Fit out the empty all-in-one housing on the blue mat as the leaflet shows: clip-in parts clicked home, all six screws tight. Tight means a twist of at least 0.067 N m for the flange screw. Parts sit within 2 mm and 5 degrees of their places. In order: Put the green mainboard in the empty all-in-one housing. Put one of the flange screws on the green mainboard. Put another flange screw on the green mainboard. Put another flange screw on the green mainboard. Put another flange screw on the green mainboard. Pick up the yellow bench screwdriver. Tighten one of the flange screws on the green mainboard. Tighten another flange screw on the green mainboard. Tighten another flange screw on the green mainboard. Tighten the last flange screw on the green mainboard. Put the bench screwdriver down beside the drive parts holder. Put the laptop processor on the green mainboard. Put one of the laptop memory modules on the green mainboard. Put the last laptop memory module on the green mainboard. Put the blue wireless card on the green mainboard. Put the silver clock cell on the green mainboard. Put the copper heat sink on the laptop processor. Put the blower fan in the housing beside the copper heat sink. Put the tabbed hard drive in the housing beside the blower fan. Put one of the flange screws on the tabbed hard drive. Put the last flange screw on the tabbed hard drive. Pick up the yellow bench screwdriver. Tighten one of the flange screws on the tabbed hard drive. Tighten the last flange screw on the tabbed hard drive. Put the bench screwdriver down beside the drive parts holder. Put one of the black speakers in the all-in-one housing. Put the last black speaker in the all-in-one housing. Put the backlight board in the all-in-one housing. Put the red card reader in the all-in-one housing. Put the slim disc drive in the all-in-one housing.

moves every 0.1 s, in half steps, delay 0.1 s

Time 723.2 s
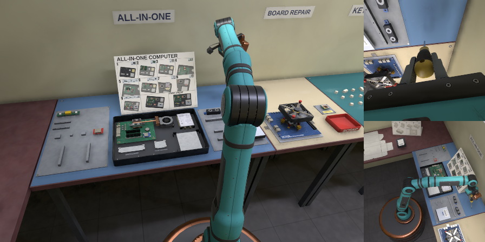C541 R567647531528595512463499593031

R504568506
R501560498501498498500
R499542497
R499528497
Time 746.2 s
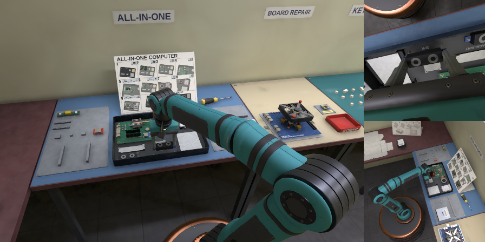C541 R486683422500600500402500479075

R499524496
hold
hold
hold
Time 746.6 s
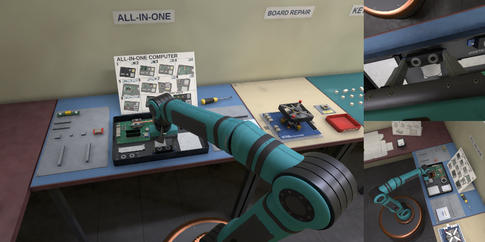C541 R485688421500600500402500480075

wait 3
R502498498
hold
hold
R500504498500498500500
R500510498
R500514498
R500514498
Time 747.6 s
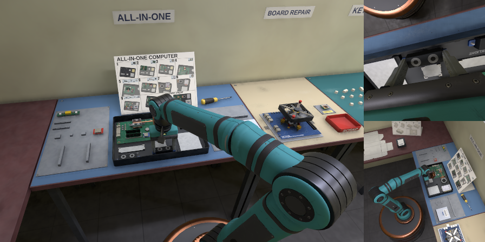C541 R485689421500600500402500479075

R500512498
R500510498
R500510498
R500508498
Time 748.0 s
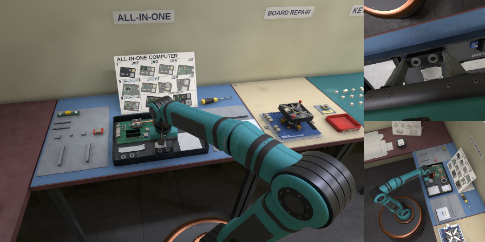C541 R485691421500600500402500479075

R502506498
R502504498
hold
hold
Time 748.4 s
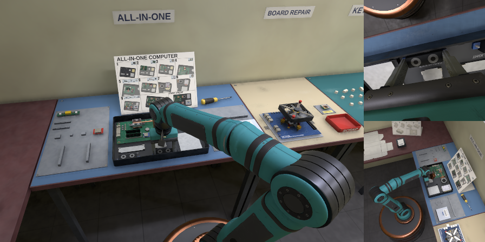C541 R486692421500600500402500479075

hold
R500500498500500500510
R500500498500500500506
hold
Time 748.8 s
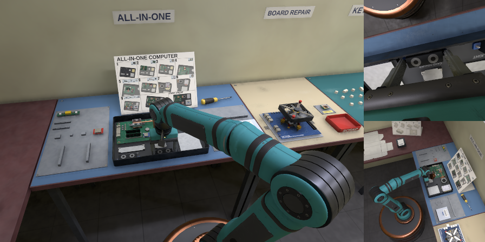C541 R486693421500600500402500479083

hold
R500496500
R500482498
R500464500
R493444503500504500500
R482432508500508500460
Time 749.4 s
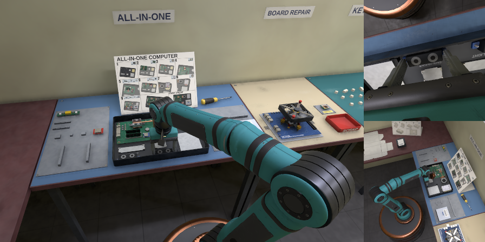C541 R486691421500600500402500479081

R452438523500516500460
R421452537500522500460
R393472552500530500477
R376484561500536500500
